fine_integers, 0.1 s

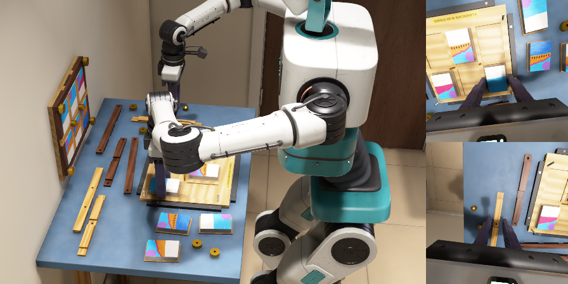R 452 -239 58, 0 0 -100, 4 100 0, 31. L 433 79 31, -1 0 -100, 0 100 0, 65. Base. Camera 174 1424 1207, 8 -79 -60, -99 -11 1
45209,-23895,5822,552,31405,-41,3076,43334,7935,3060,28,-31353,3,6476,0,0,0

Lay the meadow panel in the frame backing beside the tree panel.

45211,-23893,5821,551,31405,-40,3076,43340,7932,4042,15,-31354,2,6476,-2,0,-1
